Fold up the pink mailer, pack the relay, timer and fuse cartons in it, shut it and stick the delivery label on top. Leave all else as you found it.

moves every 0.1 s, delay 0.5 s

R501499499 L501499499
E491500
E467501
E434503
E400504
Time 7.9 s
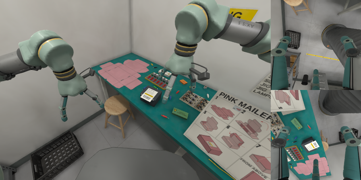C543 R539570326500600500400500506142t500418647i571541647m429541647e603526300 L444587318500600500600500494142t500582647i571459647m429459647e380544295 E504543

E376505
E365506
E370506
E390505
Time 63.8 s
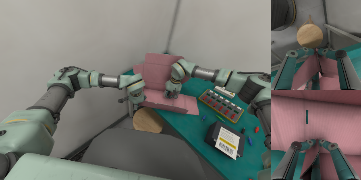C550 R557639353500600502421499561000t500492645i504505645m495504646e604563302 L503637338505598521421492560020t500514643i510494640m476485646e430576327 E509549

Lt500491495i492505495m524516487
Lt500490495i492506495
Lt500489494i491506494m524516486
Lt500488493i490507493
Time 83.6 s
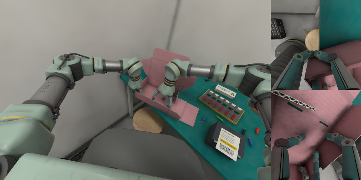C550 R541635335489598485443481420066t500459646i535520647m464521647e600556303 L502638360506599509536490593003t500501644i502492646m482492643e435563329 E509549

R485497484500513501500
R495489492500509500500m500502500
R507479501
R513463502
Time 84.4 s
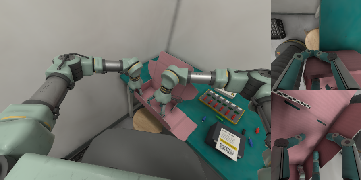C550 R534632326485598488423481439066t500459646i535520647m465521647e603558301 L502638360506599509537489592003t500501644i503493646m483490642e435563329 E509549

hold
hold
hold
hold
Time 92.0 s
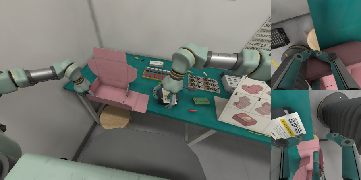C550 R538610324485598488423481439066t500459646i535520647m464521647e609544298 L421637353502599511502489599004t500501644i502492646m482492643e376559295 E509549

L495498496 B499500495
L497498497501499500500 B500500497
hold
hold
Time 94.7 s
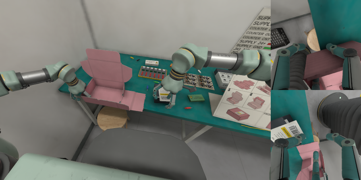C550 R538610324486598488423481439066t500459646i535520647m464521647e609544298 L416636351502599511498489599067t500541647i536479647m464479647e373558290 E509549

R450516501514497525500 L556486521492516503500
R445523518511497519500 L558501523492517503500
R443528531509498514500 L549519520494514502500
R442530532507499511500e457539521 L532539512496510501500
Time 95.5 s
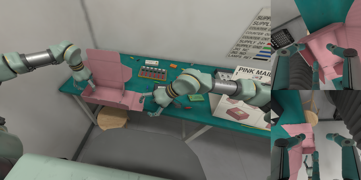C550 R512617321442581512440468426066t500459646i535520647m465520647e611571293 L434618356500600502517497599067t500541647i536479647m464479647e386551307 E509549

R475515522 L501516499
R488507531
R493501539
R488498542497499502500
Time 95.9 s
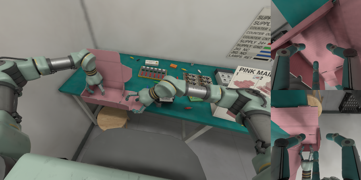C550 R493627331435575515444466424066t500459646i535520647m465520647e596581300 L440636358500600499523501597067t500541647i536479647m464479647e391561310 E509549

R478496539493498504500 Lm499501501
R468496528488496507500 Lm498501502
R461496515486495509500i497498499 Li499501502
R460497501486496509500 Lt500501501
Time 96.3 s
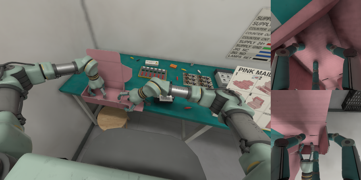C550 R484632340435574515444467424066t500459646i536521647m465520647e586584304 L440639360500600500523500597067t500541646i536479646m465479646e392562312 E509549

R462499489488497508500i496500499 Li499502502m498502502
R470500485491498505500
R482500489 Lm497502502
R495497497 Lt500502500
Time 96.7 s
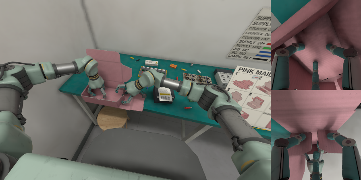C550 R477632351431572506448457426068t500459646i538521647m465520647e573584308 L440639359500600500523500597067t500541646i536478646m465478646e392562312 E509549

R506492505i500504500
R511482509i501505501
R511470509501501500500i502505501 Lm496502501
R507459506i503504501 Li499502501
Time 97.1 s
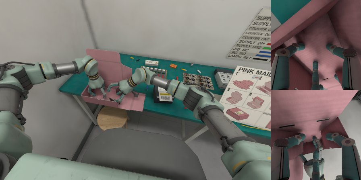C550 R465631348425566494456443431065t500459646i534518646m465520647e563586308 L440639359500600500523500597066t500541647i536479646m465479646e392562312 E509549

R505453504t500496501
R504458503t500495501i502501500
R502473501i501499500 Lm496502502
Rt500499500i500498500
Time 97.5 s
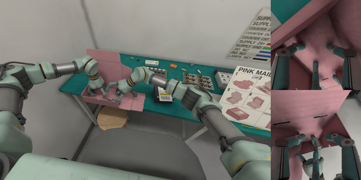C550 R465628349425566492456442431063t500462646i533520646m465520647e564584309 L440639359500600500523500597067t500542647i536479646m465479647e392562312 E509549

R500496499t500501500 Lt500500501
Li499502502
hold
Lm495502501
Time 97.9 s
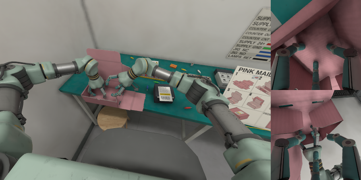C550 R467614351425566494456443431067t500458647i536523647m465520647e567576312 L440639359500600500523500597067t500542647i536479646m465479646e392562312 E509549

hold
R501500501 Lt500500499
R502501501
hold
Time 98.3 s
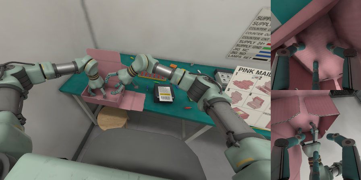C550 R467612351425566494456443431067t500459647i536521647m465520647e567575312 L440639359500600500523500597067t500542647i536479647m465479647e392562312 E509549

Li500502501m495502501
hold
hold
Re500494502
Re501485504 Lm495502502
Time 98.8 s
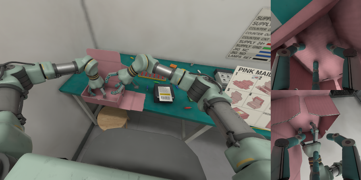C550 R467612351425566494456443431066t500459647i536521647m465520647e567575312 L440639359500600500523501597066t500542646i535479647m465479646e392562312 E509549

Re503476505
Re501473506 Lt500499501
Re501471505
R501499500e498472505
Re497473504 Lm494502501
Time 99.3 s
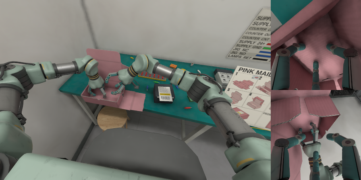C550 R467613351425566494456443431066t500459647i536521647m465520647e567574312 L440639359500600499523501597066t500542646i535479647m464479646e392562312 E509549

Re494473504 Li501502501
Re494475503
Re492474502 Le502504501
Re492477502
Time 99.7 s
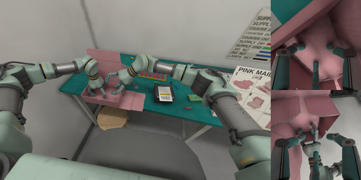C550 R467612351425566494456443431066t500459647i536521647m465520647e568564314 L440639359500600500523500597066t500541647i535479647m465479647e392562312 E509549

R506499498500501500500e498476500 Le502502501
R525502489499508501500e524477496 Lt500500499
R545503478499515502500
R561505468497522504500 Lm494502502
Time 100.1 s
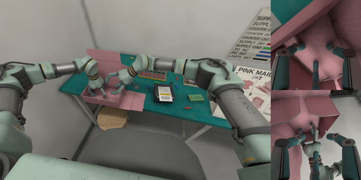C550 R467612351425566494456443431066t500459647i536521647m465520647e566554315 L440639359500600500523500597066t500541647i535479647m465479646e392562312 E509549

R566506461496524506500
R559514454490528511500
R547523448483530516500 Li501502501
R533531444478531521500 Lm493501502
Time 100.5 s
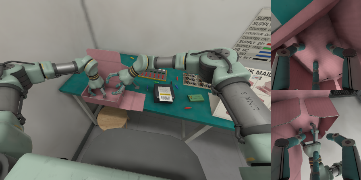C550 R471613349424565497453443433066t500459647i536521647m465520647e573546314 L440639359500600500523500597066t500541647i535479646m464479646e393561312 E509549

R523535444475530524500
R518536446475530524500 Lt500500501
R515537448475529524500 Li501501502m492501502
R514539451477527523500
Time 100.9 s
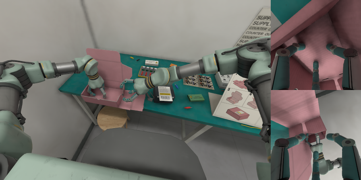C550 R492616337421559516441434454066t500459647i536521647m465520647e594541307 L440639359500600499523501597066t500541646i536480646m465480646e392560312 E509549

R510546465482521518500 Lm492501502
R506554483489514512500e506573446 Lt500501500
R501559501495507506500e493556462
R499558512 Lt500501500m491501502
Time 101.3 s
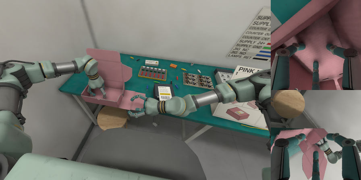C550 R500627318416544531453412497066t500459647i536521647m465520647e611570294 L440639359500600499523501597066t500541646i536480646m465480646e392560312 E509549

R501542523
R505521531 Lm491500502
R507495530500500498500
R506477522501499495500
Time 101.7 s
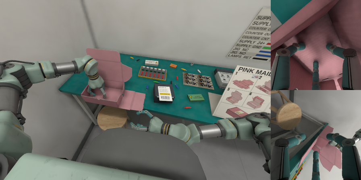C550 R503643308417534544474406524066t500459647i536521647m465520647e616597276 L440639360500600500523500597066t500541647i536480647m465480647e392561313 E509549

R503463513502499492500 Lt500502500
R500457507503498489500e498433552 Lm490500502
R494455507505497483500m499501500
R490456508508496476500
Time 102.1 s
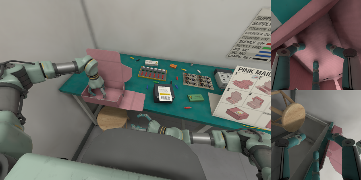C550 R504657316417534544476406525066t500459647i536521647m465520647e613605272 L440639360500600499523501597066t500541647i536480647m465480647e392561313 E509549

R485459509515495469500m498502501e451415562 Li501501501
R482463510524495463500e444431552
R475472509533495467500m499502500e445476535
R468483508539497476500e450520521
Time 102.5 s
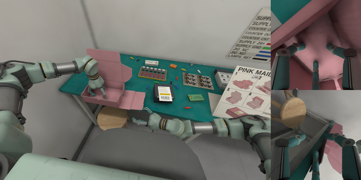C550 R505645320419540544467408522065t500459647i536521647m465519646e612585288 L440639360500600499523501597067t500542647i536480647m465480647e392561312 E509549

R463491507536498488500e455542511 Lm489500501
R461495507527499496500m500502500e458540507 Lt500500501
R460496508516500499500e461526507 Lm489500502
R461499508507500500500e462515507
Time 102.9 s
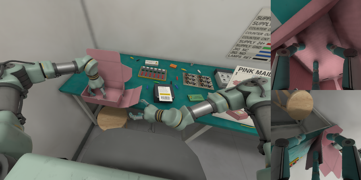C550 R501632324434556550437423503067t500459647i536521647m463520647e596562306 L440639359500600499523501597067t500542646i536479646m465480647e392561312 E509549

R466497512502497496500m501502500
R475495518499492489500
R483491525498488482500
R488489527498486478500
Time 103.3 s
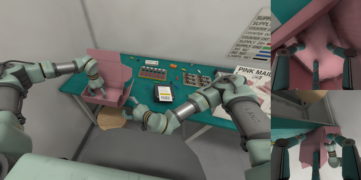C550 R489628327440543568426438474067t500459647i536521647m463520647e581574309 L440639360500600500523500597067t500541647i536479646m464479646e392561312 E509549

R487491525496488479500e464423509 Lt500500499m490500502
R484494518493492483500m499504501e459434504
R484498512487496483500m500503501e455443499 Lm491500502
R487500508482499480500e449442493
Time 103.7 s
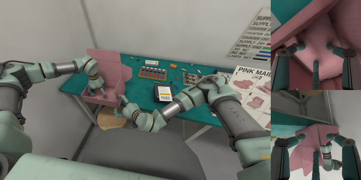C550 R478627332440545566423444468066t500459647i536521647m465519646e571565314 L440639360500600500523500597067t500541647i536479646m464479647e392561312 E509549

R491501507478500478500i498499500e441439486
R494501504478500478500e427436476
R495499504482500483500i497498500e425445471
R496498504m501499501e452468480 L500510498m491499502
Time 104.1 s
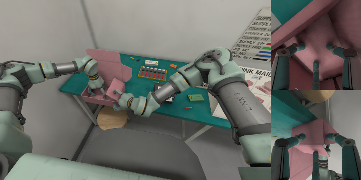C550 R474626339444561556417460460068t500459647i537521647m464521646e559543316 L440640360500600499523501597067t500541646i536479646m464480647e392561312 E509549

R497497503m501498501e491496497
Re521518511 Li502501502m492499502
R502500500499501500500i496500499m501498500e534531517 Li503501502
Re537538517
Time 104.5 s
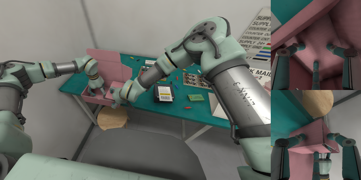C550 R472626340462584538409474467068t500459647i537522647m464523647e537522309 L440639360500600499523501597067t500541646i536479646m464480647e393561312 E509549

Re537542515 Li503501502m492499502
Rm501498499e534547513
Ri496499499e531550510 Lm492498502
Rm501498499e528552507
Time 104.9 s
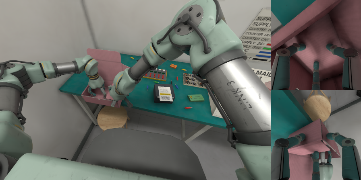C550 R471626341466588533408476469068t500459647i537520647m464522647e539524310 L440639360500600499523501597067t500541646i535480646m463480647e393561312 E509549

R501500501e524555504 Lm493498502e500507499
Rm502498500e521557500
Ri497499500m502498500e516558497
Rm502497500e511557494 Lm493498501
